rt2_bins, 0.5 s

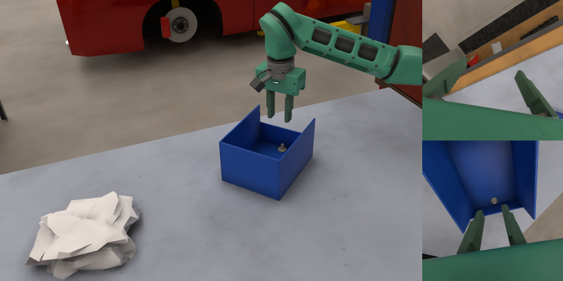R 59 -456 117, 0 0 -100, -13 -99 0, 36. L 476 -23 140, 0 0 -100, 0 -100 0, 104. Base. Camera 935 -169 686, -72 -40 -56, -44 89 -7

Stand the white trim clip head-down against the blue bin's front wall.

0 133 128 151 128 128 128 109 128 128 128 128 128 128 0 128 128 128
